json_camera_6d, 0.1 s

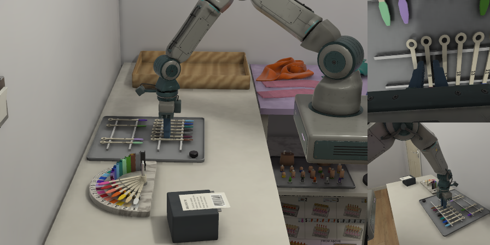R -54 36 1999, -1 93 37, 4 -37 93, 16. Base. Camera 806, 0 -93 -37
{"arm": {"position": [-0.054, 0.036, 1.999], "rotation": [-0.999, -0.021, 0.030, 0.035, -0.373, 0.927], "gripper": 0.016}, "base": [0.000, 0.000, 0.000]}

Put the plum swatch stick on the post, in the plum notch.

{"arm": {"position": [-0.054, 0.036, 1.999], "rotation": [-0.999, -0.021, 0.030, 0.035, -0.373, 0.927], "gripper": 0.000}, "base": [0.000, 0.000, 0.000]}
